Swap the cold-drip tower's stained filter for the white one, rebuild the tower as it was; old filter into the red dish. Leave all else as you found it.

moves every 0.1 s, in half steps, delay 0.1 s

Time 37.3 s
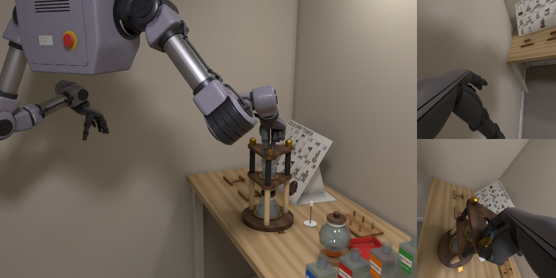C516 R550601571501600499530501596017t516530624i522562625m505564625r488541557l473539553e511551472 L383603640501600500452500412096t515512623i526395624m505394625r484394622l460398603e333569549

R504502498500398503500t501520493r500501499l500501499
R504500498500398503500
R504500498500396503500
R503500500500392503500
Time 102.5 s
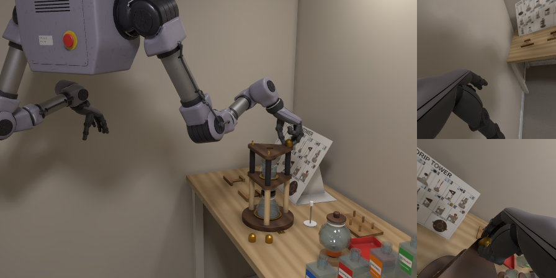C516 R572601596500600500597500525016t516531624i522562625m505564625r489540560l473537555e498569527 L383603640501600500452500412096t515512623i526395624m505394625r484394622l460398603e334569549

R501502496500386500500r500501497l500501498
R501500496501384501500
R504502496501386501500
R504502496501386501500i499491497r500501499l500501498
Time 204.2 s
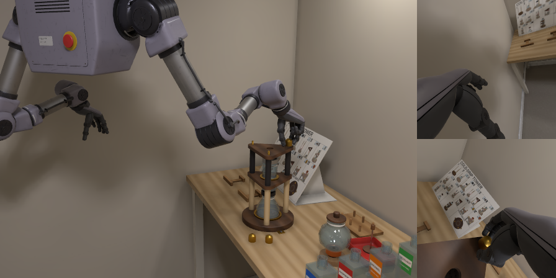C516 R572601595501600499571500571030t515524624i523570625m505569625r489540564l473538558e506567514 L383603640501600500452500412096t515512623i526395624m505394625r484394622l460398603e333569549

R501500499500382503500r500500501
R504498498502384504500
R504498498502384504500t500502500i500499500m500499500
R504496498500382503500t500505500i500496500m500496500
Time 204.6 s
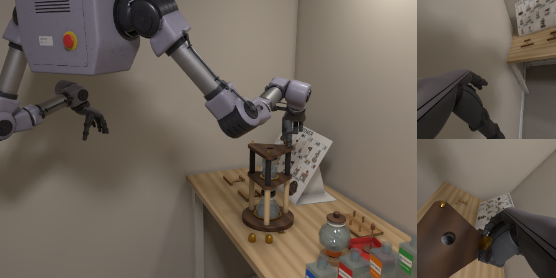C516 R572601594501600498496502600030t515524624i523570625m505569625r489540566l473537559e521557511 L383603640501600500452500412096t515512623i526395624m505394625r484394622l460398603e333569548

R503496500500384503500
R501496501500396503500t500505500i500496500m500499500
R500498500499412504500t500501500i500499500
R499498499497428503500t500505498i500498499m500498499r500500499
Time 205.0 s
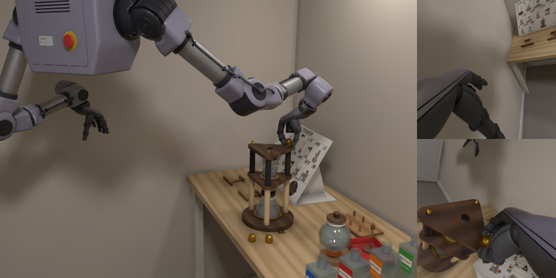C516 R573601594501600501426501567022t515529624i522567625m505567625r489540566l473537559e528546534 L383603640501600500452501412096t515512623i526395624m505394625r484394622l460398603e334569548

R497496500499456501500t501510496i500495498m500494498r500500497l500500498
R499496501499492499500t501515495i499493498m500492497
R499500499499534499500r500500497l500500497
R499500499500564500500m500494498r500500497
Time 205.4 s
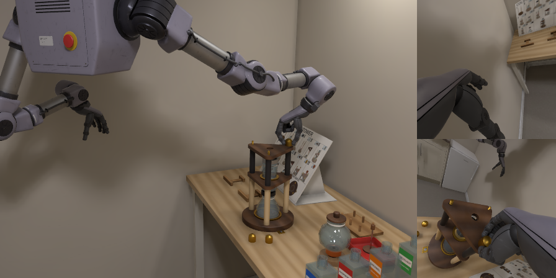C516 R573600594501600501408500540019t515531623i522565624m505565624r489540564l473537558e529537548 L383603640501600500452500412096t515512623i526395624m505394625r484394622l460398603e334569548

R499500499500582500500l500500498
R499500501500598500500r500500497l500500498
R499500501501610501500m500493498l500500498
R496500502503620500500r500501497l500501498
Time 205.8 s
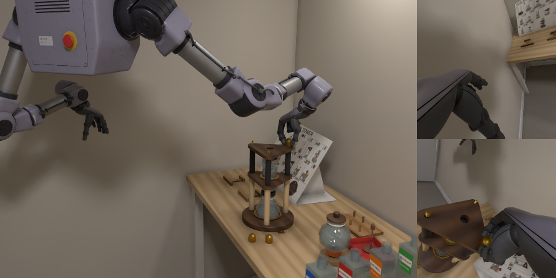C516 R573601594501600499441502581018t515532623i522565625m505565624r489540560l473537555e527550527 L383603640501600500452500412096t515512623i526395624m505394625r484394622l460398603e333569549

R497500503503620500500
R497500503503618500500
R499500504503618500500t502513496i500494499r500501499l500501498
R499500504503618497500
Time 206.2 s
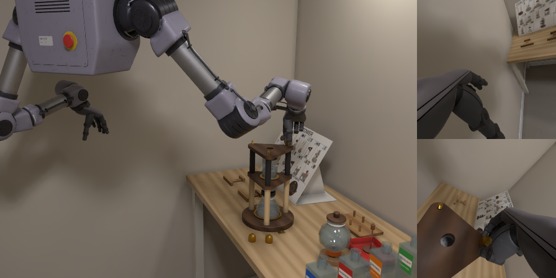C516 R572601594499600499521501598018t515532623i522565625m505565625r488541557l473538553e518560509 L383603640501600500452500412096t515512623i526395624m505394625r484394622l460398603e333569549

R502498504500620497500
R503500503500620497500r500501499l500501499
R503500503500620497500
R503498503499618499500
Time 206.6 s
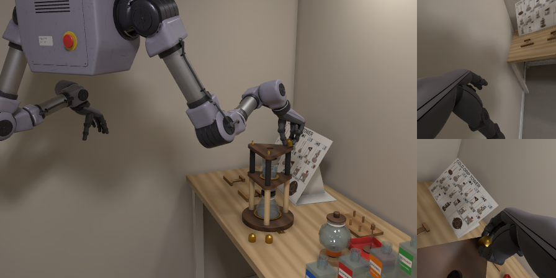C516 R572601595499600500587501550018t515532624i522565625m505565625r488542557l472539551e502569519 L383603640501600500452500412096t515512623i526395624m505394625r484394622l460398603e334569548

R503498503499620499500
R504498501499622499500
R504498501499620499500
R503498500497618500500
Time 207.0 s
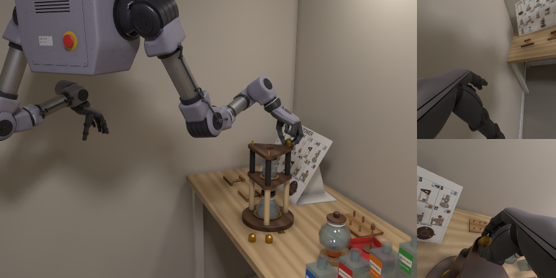C516 R572601595500600501595501468018t515531624i522565625m505565625r488543556l472540551e496567541 L383603640501600500452500412096t515512623i526395624m505394625r484394622l460398603e334569548

R503498500497606500500t501510498i500497499m500496499
R501498499497562500500t500502500i500499500m500499500
R501500499499508499500t501500500i500501500m500501500
R500502497500446500500t501500500
